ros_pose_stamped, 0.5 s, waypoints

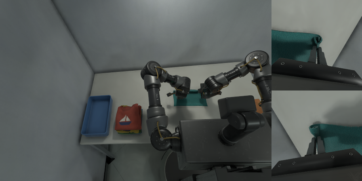R 525 -79 33, 56 6 -83, -83 1 -56, 7. L 533 85 33, 56 -8 -83, 83 -2 56, 6. Base. Camera -127 278 1074, 55 13 -83, 1 -99 -14
right_pose: {position: {x: 0.5251, y: -0.0790, z: 0.0334}, orientation: {x: -0.679, y: 0.672, z: -0.186, w: 0.229}}
right_gripper: {position: 0.0068}
left_pose: {position: {x: 0.5325, y: 0.0846, z: 0.0328}, orientation: {x: 0.689, y: 0.663, z: 0.182, w: 0.230}}
left_gripper: {position: 0.0058}
base: {forward: 0.0000, left: 0.0000, turn_left: 0.000}

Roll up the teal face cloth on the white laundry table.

right_pose: {position: {x: 0.5208, y: -0.0796, z: 0.0317}, orientation: {x: -0.657, y: 0.649, z: -0.249, w: 0.293}}
right_gripper: {position: 0.0070}
left_pose: {position: {x: 0.5272, y: 0.0846, z: 0.0320}, orientation: {x: 0.671, y: 0.634, z: 0.245, w: 0.297}}
left_gripper: {position: 0.0041}
base: {forward: -0.0001, left: 0.0000, turn_left: 0.000}
